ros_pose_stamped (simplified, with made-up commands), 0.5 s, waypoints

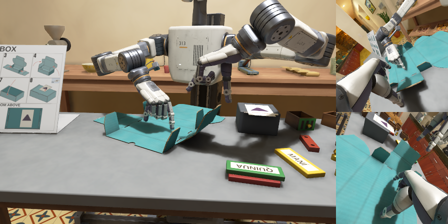R 548 72 25, -1 -2 -100, 15 99 -2, 68, tips 15 -10 123, 15 103 124, 6 43 74, -10 40 66, -21 39 59. L 575 246 151, 1 -17 -98, -4 98 -17, 69, tips 15 12 123, 15 -101 125, 6 -43 75, -10 -40 66, -22 -39 60. Base. Camera 1151 444 287, -83 -46 -31, -49 87 1
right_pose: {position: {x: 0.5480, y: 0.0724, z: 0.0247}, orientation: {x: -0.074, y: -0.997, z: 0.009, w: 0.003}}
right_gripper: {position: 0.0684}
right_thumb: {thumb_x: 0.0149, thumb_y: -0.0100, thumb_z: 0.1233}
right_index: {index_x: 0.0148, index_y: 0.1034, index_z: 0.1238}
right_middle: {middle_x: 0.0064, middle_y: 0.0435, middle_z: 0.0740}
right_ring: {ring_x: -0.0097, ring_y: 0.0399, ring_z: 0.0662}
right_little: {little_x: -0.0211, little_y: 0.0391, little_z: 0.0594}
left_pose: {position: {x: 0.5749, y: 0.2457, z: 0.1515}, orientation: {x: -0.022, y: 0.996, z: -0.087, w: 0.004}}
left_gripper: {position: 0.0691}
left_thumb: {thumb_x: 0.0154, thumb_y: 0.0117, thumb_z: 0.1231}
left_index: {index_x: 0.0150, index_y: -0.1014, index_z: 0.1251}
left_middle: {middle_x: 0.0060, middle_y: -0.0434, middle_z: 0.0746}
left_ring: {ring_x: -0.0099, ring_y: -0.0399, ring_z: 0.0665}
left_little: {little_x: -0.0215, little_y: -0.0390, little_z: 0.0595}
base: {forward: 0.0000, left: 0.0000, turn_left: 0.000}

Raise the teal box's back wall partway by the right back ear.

right_pose: {position: {x: 0.5480, y: 0.0724, z: 0.0207}, orientation: {x: -0.076, y: -0.997, z: 0.011, w: 0.003}}
right_gripper: {position: 0.0311}
right_thumb: {thumb_x: 0.0151, thumb_y: 0.0155, thumb_z: 0.1084}
right_index: {index_x: 0.0148, index_y: 0.0802, index_z: 0.1113}
right_middle: {middle_x: 0.0064, middle_y: 0.0438, middle_z: 0.0742}
right_ring: {ring_x: -0.0097, ring_y: 0.0400, ring_z: 0.0659}
right_little: {little_x: -0.0205, little_y: 0.0391, little_z: 0.0596}
left_pose: {position: {x: 0.5401, y: 0.2261, z: 0.1515}, orientation: {x: -0.022, y: 0.996, z: -0.087, w: 0.003}}
left_gripper: {position: 0.0404}
left_thumb: {thumb_x: 0.0155, thumb_y: -0.0060, thumb_z: 0.1242}
left_index: {index_x: 0.0151, index_y: -0.0764, index_z: 0.1252}
left_middle: {middle_x: 0.0059, middle_y: -0.0432, middle_z: 0.0750}
left_ring: {ring_x: -0.0100, ring_y: -0.0398, ring_z: 0.0662}
left_little: {little_x: -0.0218, little_y: -0.0387, little_z: 0.0596}
base: {forward: 0.0001, left: 0.0000, turn_left: 0.000}
